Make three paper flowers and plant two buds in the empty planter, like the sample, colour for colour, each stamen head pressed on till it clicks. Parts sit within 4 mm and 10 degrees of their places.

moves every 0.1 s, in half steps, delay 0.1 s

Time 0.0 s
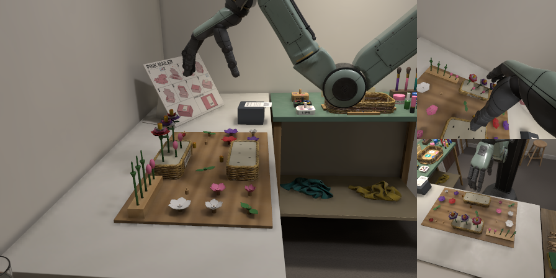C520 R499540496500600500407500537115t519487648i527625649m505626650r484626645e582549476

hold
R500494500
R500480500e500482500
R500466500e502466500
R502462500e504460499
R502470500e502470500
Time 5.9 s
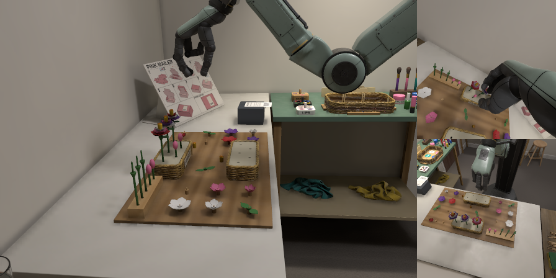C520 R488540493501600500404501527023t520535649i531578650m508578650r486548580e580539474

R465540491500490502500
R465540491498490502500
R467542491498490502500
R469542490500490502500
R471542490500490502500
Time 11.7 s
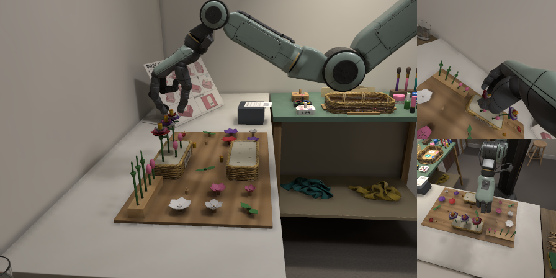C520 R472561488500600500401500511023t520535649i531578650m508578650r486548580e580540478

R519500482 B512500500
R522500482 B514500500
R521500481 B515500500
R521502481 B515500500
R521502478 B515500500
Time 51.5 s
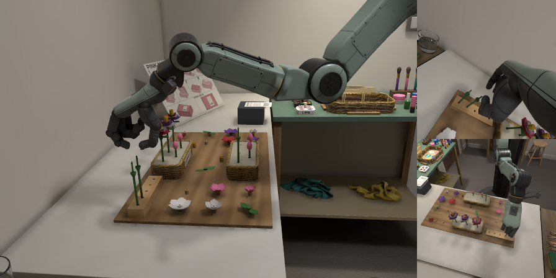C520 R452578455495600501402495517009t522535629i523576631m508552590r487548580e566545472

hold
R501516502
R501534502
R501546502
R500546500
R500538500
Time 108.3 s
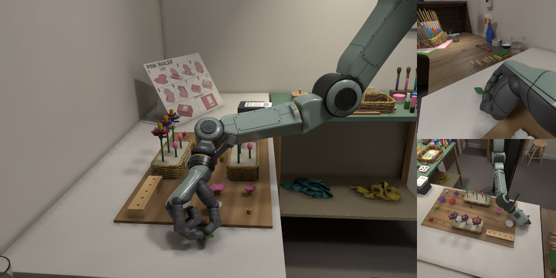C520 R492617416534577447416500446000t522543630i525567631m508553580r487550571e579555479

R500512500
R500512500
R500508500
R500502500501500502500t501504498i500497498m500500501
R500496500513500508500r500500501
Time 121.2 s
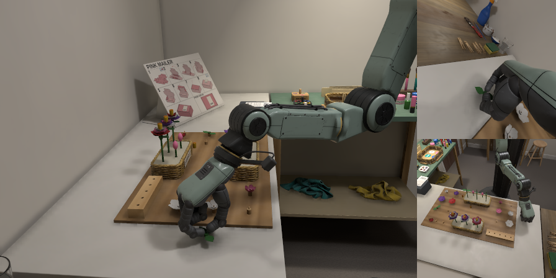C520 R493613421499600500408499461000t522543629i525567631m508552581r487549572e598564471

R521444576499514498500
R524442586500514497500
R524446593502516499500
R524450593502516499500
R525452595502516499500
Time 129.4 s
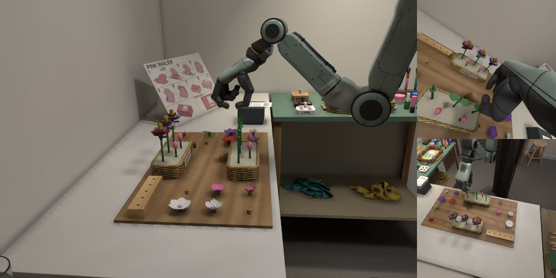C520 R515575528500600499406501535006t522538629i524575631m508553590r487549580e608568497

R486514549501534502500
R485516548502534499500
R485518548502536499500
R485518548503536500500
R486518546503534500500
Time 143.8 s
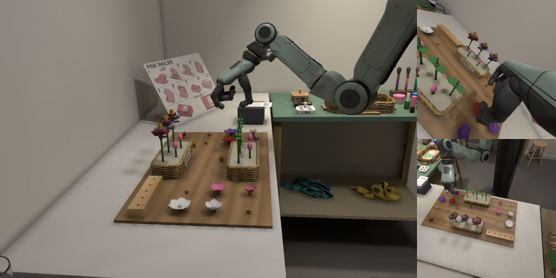C520 R517582555499600499401499487032t521521632i521592634m508552590r487549579e604564514

R500548598
R499552593
R499562586501500502500
R500572573
R501568553
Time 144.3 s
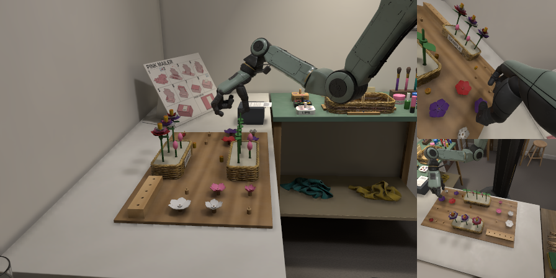C520 R517599580499600498401498487032t521521632i521592634m508552590r487549579e601559526

R499556530
R500538510
R498516501
R499502498
hold
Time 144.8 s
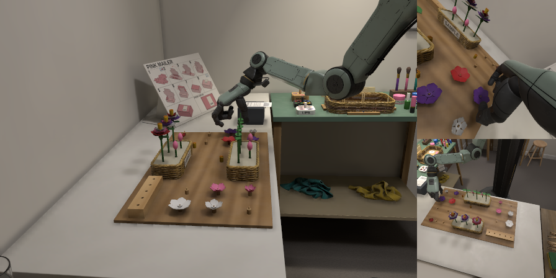C520 R517607584498600499401498487032t521521632i521592634m508552590r487549579e601558528

hold
hold
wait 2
R500516500
R498530501501500502500
R498532501
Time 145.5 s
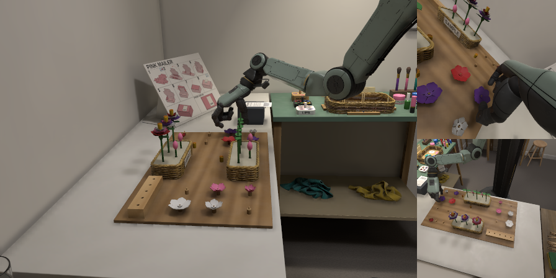C520 R516610584498600500401498487032t521521632i521592634m508552590r487549579e601558527

R500522500
R502512499
hold
R500500500
hold
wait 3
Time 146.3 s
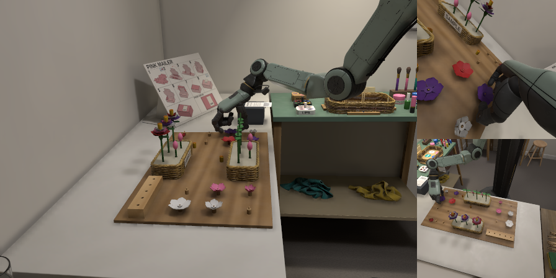C520 R516614584498600500401498487032t521521632i521592634m508552590r487549579e602558527

Rt501503497i501496497
Rt501507497i501493497
Rt501510497i502490497
Rt500510498i501490499
Rt499498501i500498500
Ri501497498m500500499r500500499
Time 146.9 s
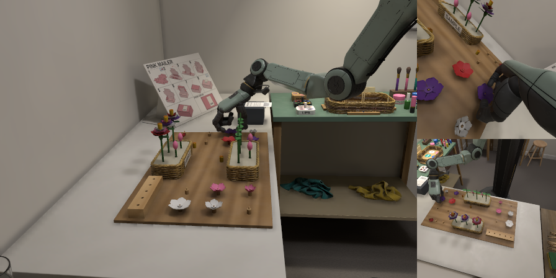C520 R516613584498600500401498487023t522526630i522585632m508552590r487549579e602558527

Rm500500497r500500497
Ri500499499m500499496r500500496
R500496500t501503497i500497500m500500496
R500490500m500500497r500501497
R500480497500502500500t501503498i501496500m500501497
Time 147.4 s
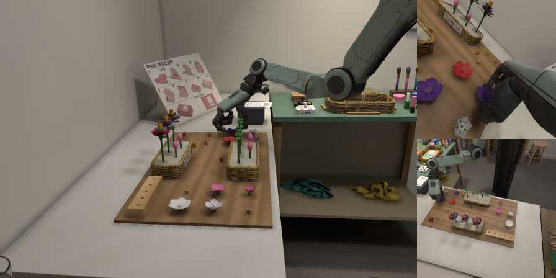C520 R516613584498600500401498487024t522525629i522585631m508552585r487549575e602558527

R501472492t500501499i501495499
R503462476500504500500r500500499
R505446455500508500500m500500499
R508434438500510500500
R508430428499512498500
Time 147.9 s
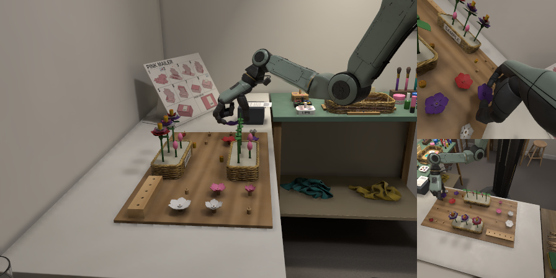C520 R517600575497600500400497493025t522525629i523584631m508553582r487550573e605562520

R509430423499512498500
R511432422499512498500
R510432420499512498500
R509434418497512500500
R510438417497512500500
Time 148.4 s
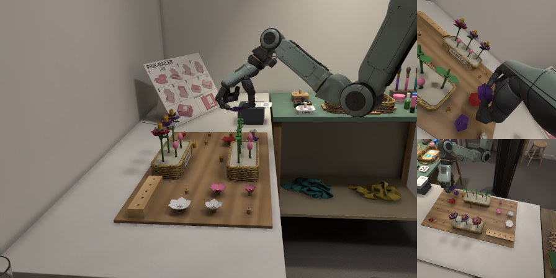C520 R520581554497600501400497506025t522525629i523584631m508553582r487549573e609567508

R511444419499512498500
R509456430499510498500
R505476448499506498500
R503492469497504500500
R501498487
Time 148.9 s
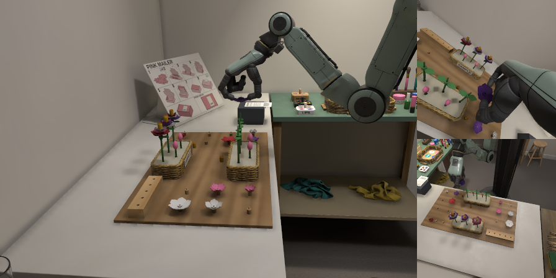C520 R522571537498600501401498514025t522525629i523584631m508553582r487549573e611568502

hold
hold
hold
hold
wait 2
R498510487
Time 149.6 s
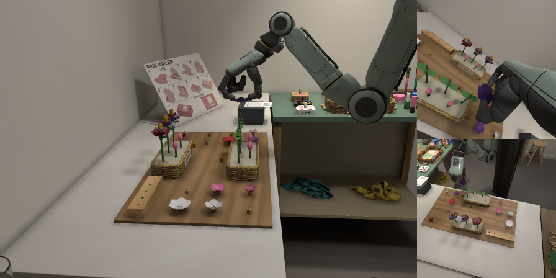C520 R522571537498600500401498514025t522525629i523584631m508553582r487549573e611568502

R496522476
R496528473
R498528480
R498524490
R499518498
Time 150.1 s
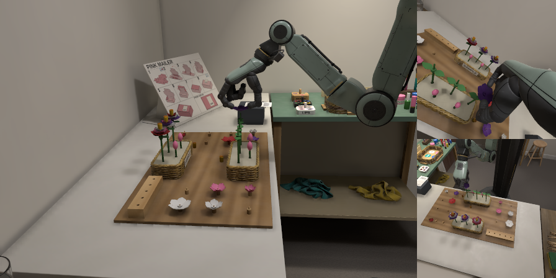C520 R521578531498600500401498514025t522525629i523584631m508553582r487549573e615570498

R500520500
R502522499
R502522499
R500520500
R500514500
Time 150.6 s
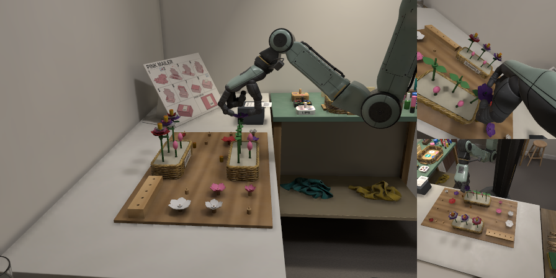C520 R522583531498600500401498514025t522525629i523584631m508553582r487549573e618571496

hold
hold
hold
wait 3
Rt500501500i500498499
Rt501500500i500499500
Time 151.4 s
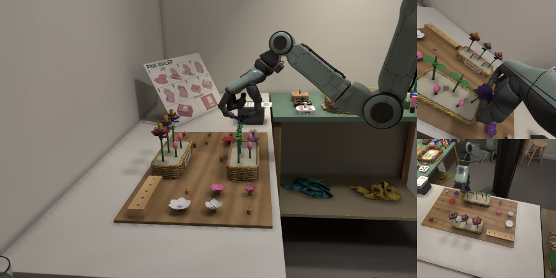C520 R522584531498600500401498514025t522525629i523584631m508553582r487549573e618571496

Rt500499500i500501500
hold
Rt499498500i500502500
Rt499497502i499505499m500500502r500500502
Rt497496505i499507502m500500505r500499504
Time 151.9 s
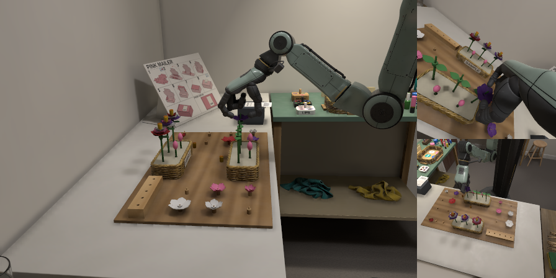C520 R522584531498600500401498514027t522523629i523586631m508553582r487549573e618571496

Rt498498503m500500506r500499505
Rt500499501i499503502
Rm500500503r500500502
R500490500r500500501
R500472500r500500501
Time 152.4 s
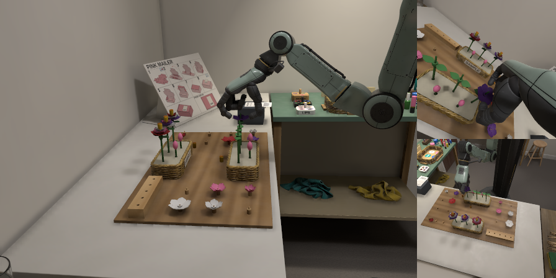C520 R522584531498600500401498514033t521520632i521592633m508552589r487549579e618571496

R497460495502496499500
R490458482502492499500
R476466458500486500500
R461480430500478500500
R452494411500472500500
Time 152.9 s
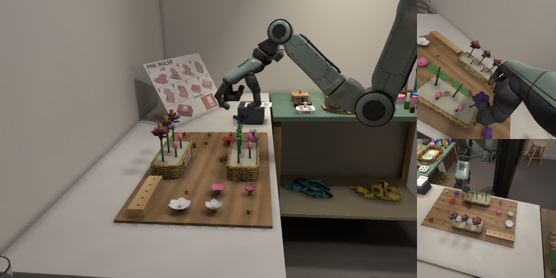C520 R518575525498600501400498506033t521520632i521592633m508552589r487548579e611569498

R448504405497470500500
R447510403498470501500
R448516405498470501500
R448520405498470501500
R448522405498470501500
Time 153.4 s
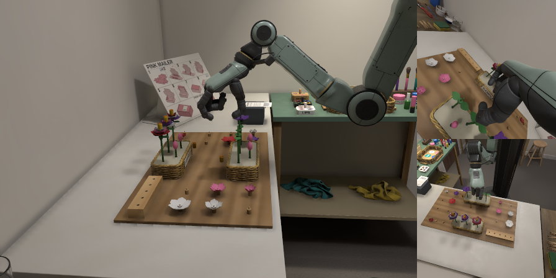C520 R504577498499600500403499478033t521520632i521592633m508552589r487548579e602567494

R448526405498472501500
R449530406498472501500
R448534409498470501500
R450538411500470503500
R451542412500470503500
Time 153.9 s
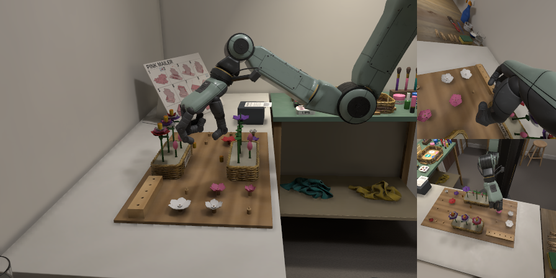C520 R489585473499600500413499451033t521520632i521592633m508552589r487548579e591563488

R452548414498470501500
R455558419497472502500
R461568430497472502500
R472568449498476501500
R485558472500482503500
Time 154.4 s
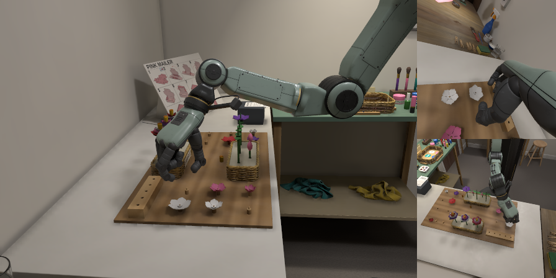C520 R478600451500600499429499429033t521520632i521592633m508552589r487548579e579556482

R495540489500490503500
R497516500
R498502501498500501500
hold
hold
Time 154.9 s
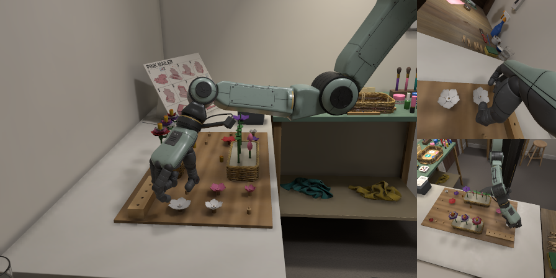C520 R476607448499600499434498425033t521520632i521592633m508552589r487548579e578555482

hold
R501500502
hold
hold
hold
R500516500500498500500
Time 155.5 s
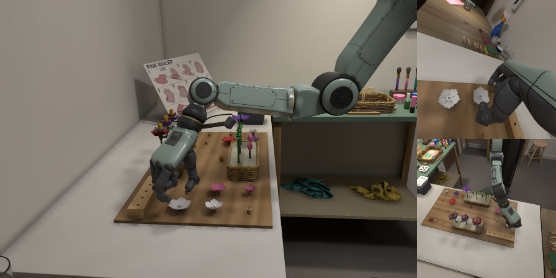C520 R476607448499600499434498425033t521520632i521592633m508552589r487548579e578555482

R500530500500496500500
R500530500
R500522500
R501512502
hold
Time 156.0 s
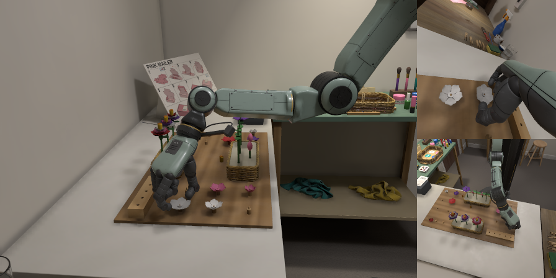C520 R476613448499600499436498424033t521520632i521592633m508552589r487548579e578555482

hold
hold
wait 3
Rt501504496i501496497
R499500498t501507496i501493497
Rt501510497i502490498
